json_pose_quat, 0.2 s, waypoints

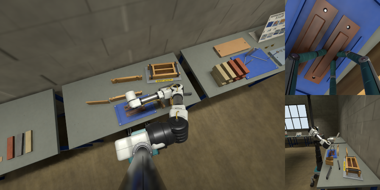R 373 -19 29, 7 0 -100, 99 11 7, 26, tips 0 -24 202, 12 11 205, -14 10 203. Base. Camera 29 -22 1155, 35 -10 -93, -28 -96 0
{"arm": {"position": [0.373, -0.019, 0.029], "rotation": [0.024, 0.665, 0.746, 0.024], "gripper": 0.026, "thumb": [0.000, -0.024, 0.202], "index": [0.012, 0.011, 0.205], "middle": [-0.014, 0.010, 0.203]}, "base": [0.000, 0.000, 0.000]}

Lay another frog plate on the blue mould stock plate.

{"arm": {"position": [0.374, -0.019, 0.026], "rotation": [0.028, 0.665, 0.746, 0.025], "gripper": 0.011, "thumb": [0.000, -0.011, 0.199], "index": [0.008, 0.002, 0.203], "middle": [-0.011, 0.003, 0.202]}}
